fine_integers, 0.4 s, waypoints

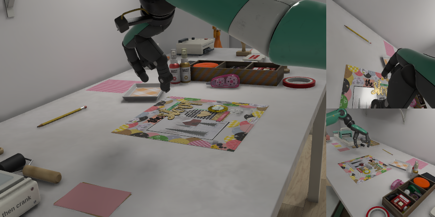R 482 123 874, 14 -27 -95, 96 29 6, 43, tips 21 14 150, 21 102 152, 9 54 93. Camera -298 320 1079, 91 -25 -32, -29 -96 -6
48209,12301,87383,17170,22851,-1945,4336,2106,1436,14984,2092,10201,15188,853,5423,9262

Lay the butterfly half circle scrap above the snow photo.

done
